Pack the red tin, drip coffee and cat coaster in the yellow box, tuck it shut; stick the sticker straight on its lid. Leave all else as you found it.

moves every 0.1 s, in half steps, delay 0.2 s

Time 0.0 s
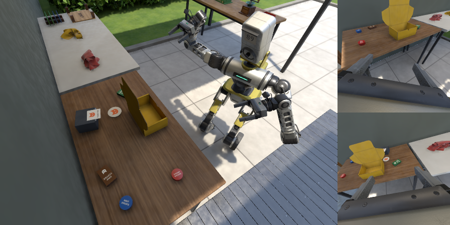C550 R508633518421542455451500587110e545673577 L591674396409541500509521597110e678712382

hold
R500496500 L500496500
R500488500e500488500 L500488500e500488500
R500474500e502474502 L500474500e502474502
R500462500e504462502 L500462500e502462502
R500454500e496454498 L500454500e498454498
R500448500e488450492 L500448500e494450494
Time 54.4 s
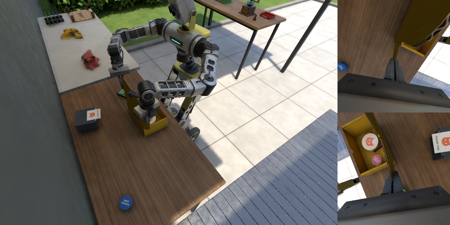C550 R432677446512591460405499469002e416643538 L474669377493600506571501571002e542630401

R520500501500536500500 L508500514500462500500
R520500501500536500500 L508500514502464500500
R518500499500536500500 L508500516502464500500
R518500497500536500500 L506500516500464500500
R520500497500536500500 L506500516500464500500
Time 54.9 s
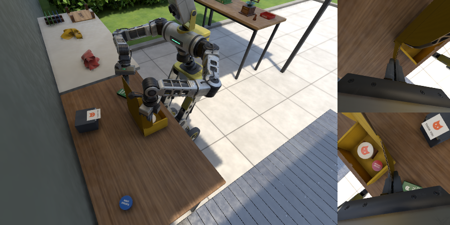C550 R437677447499590457400499502002e416643537 L476669380492600504543500590002e547632400

R518498495500534500500 L504500516502464498500
R518498495500534498500 L502500516502462498500
R518500493500536500500 L502500516500462500500
R518500491500536500500 L501500518500464500500
R518500491500536500500 L500500516500464500500
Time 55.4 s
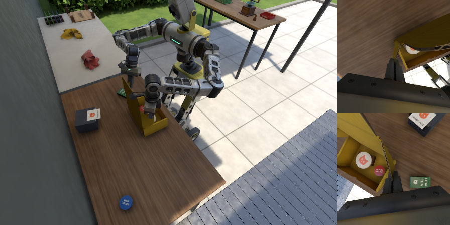C550 R442677446485591460406500534002e419642531 L477669384491600501511500599002e550632400

R516500490500536500500 L497500518502464500500
R516500490498534502500 L497502518500464502500
R516502488498534504500 L499502518498464504500
R518504489494534506500 L501504520498466508500
R518506491492532510500 L503506520496466512500
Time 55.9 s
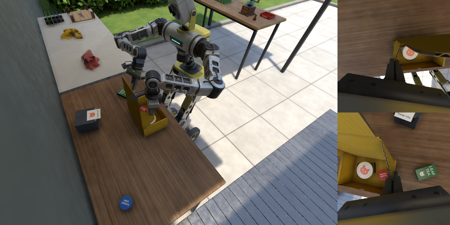C550 R446677443472590467423500563002e423641521 L477669389491600497477500597002e551633400

R518508491492532510500 L505506520496466512500
R518508491490530510500e523490469 L505508520496468514500
R518514499485520518500e517480476 L511514518491480520500
R518520507483508526500e513476482 L520520517485492528500
R518524509481502529500e513474482 L524524515483498532500
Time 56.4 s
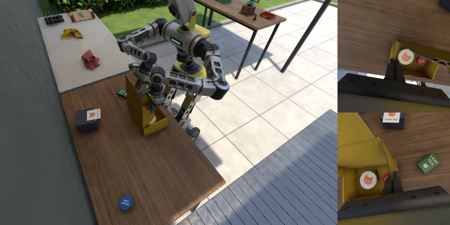C550 R451679441454584471447500585002e430640511 L478671394481597488446500584002e560635399

R516526508481500529500e519476479 L524526515483498530500
R514528508481500529500 L522528513481498529500
R512526506483500528500 L520526513483500528500
R508518504489500518500e521482479 L512518508490502516500
L504506504
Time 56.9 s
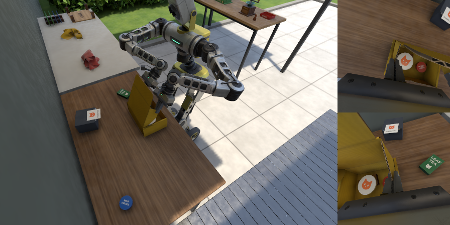C550 R455685442435564460448500586002e434636507 L483676398457586473445498583002e578639402

hold
hold
L500500502502500498513
hold
hold
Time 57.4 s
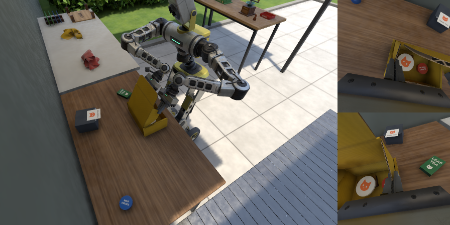C550 R456687443430557458449500586002e437633504 L485679399451581469445498584002e583639403

L500500500500500500500
L506488502500500500500
L518470509500500498500
L522444513502508496540
L516424512502522494540
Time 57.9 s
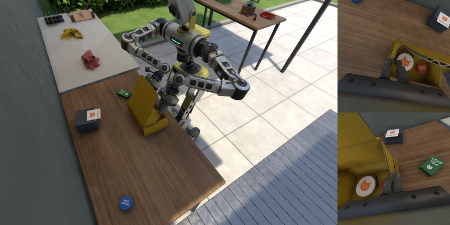C550 R456687443430557457448500586002e437633504 L486677399451582470445498584015e584639404

L510414508502532494520
L504412506504538492500
L502410504504538492500
L502410506504538492500e474472493
L504414504502538492500
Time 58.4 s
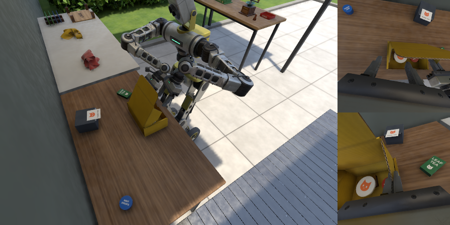C550 R456687443430557457448500586002e437633504 L489656402450585484467498594064e585634404

L502414504502538492500
L490422504504538492500
L476434501504540492500
L458450499502538492500
L444466498502538492500
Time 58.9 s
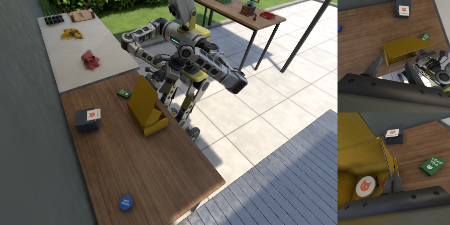C550 R456687443430557457448500586002e437633504 L489633403454589504502496600064e575627401

L440486502502538492500
L446504506502538494500
L456520513502538494500e448488507
L464532517502538492500e460490507
L469538519502536492500e464500507
